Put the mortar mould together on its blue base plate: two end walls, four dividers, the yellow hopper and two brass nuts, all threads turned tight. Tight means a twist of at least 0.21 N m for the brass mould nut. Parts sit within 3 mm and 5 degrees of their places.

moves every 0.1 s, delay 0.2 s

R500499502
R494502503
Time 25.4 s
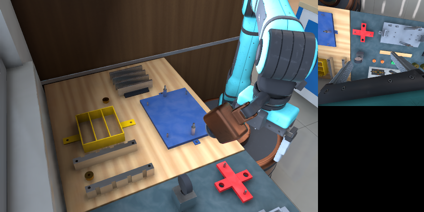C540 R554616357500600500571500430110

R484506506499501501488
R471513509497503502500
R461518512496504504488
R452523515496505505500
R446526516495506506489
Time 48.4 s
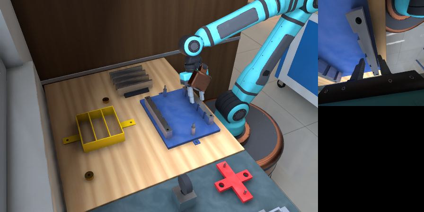C540 R537675468516591463592500540037

R457470537500525500500
R450480541501528500500
R447488543501529500500
R445494544501530500500
R444498544501531500500
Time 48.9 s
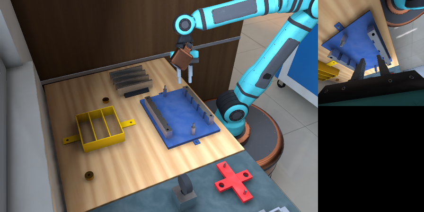C540 R522661481504591459599500510034

R444499545501532500497
R444500545501533500500
R444500545501533501500
R444500545501533501500
R445501546501532501500
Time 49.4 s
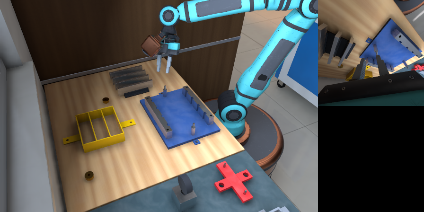C540 R499660499487591462594499466031

R445501546501532500500
R445503546501531500500
R445506544501530500500
R447510543501528501500
R453516537501524501500
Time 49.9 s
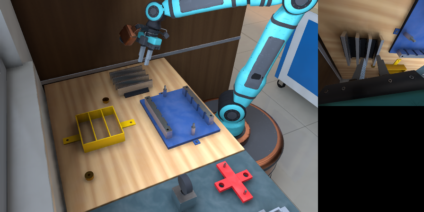C540 R475661517472592472569499428031

R460521530501520501500
R472524519501515501500
R482523510501510501500
R492516504
hold
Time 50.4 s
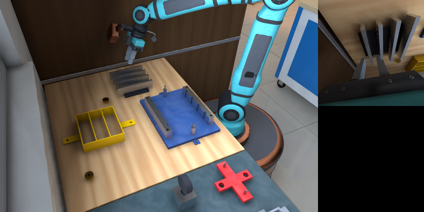C540 R457669530465592482543499410031

hold
hold
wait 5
R502498499
hold
hold
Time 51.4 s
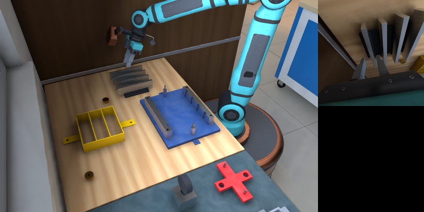C540 R456672530464592484542500409031

hold
hold
R499507499
R497515498500500499500
R496523496
R496525496
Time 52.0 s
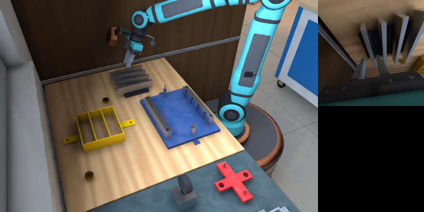C540 R456673530464592484542500409031

R497521496
R498516498
R499509499
hold
hold
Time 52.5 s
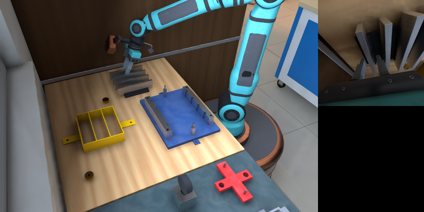C540 R454682528465592484542500409031

hold
R501499500500500500469
hold
hold
hold
hold
